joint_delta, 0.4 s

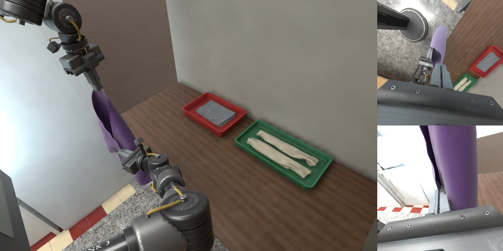R joints 79 20 -118 93 11 28 -110, 460 87 1144, -23 95 -21, 97 24 0, 2. L joints 143 14 -117 97 -71 47 98, 490 128 1427, 3 -1 -100, 95 32 3, 2. Torso joints 936. Base. Camera 348 -509 1755, 45 57 -68, 73 -68 -9

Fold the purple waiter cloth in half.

R487538497519512484486498 L454548537515513477627498 B500500500
